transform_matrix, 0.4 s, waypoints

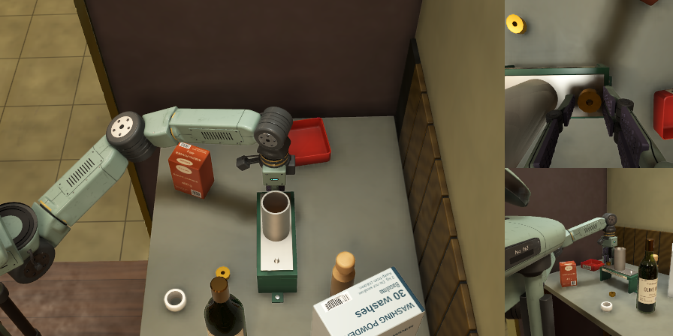R 794 -192 127, 0 0 -100, 57 82 0, 41. Base. Camera 300 -946 1442, 30 52 -80, 84 -55 -4
matrix: -0.823 0.568 0.000 0.794 0.568 0.823 -0.003 -0.192 -0.002 -0.003 -1.000 0.127; gripper: 0.041
base: 0.000 0.000 0.000

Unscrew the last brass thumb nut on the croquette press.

matrix: -0.998 0.061 0.002 0.794 0.061 0.998 -0.002 -0.191 -0.002 -0.002 -1.000 0.127; gripper: 0.001
base: 0.000 -0.001 0.000
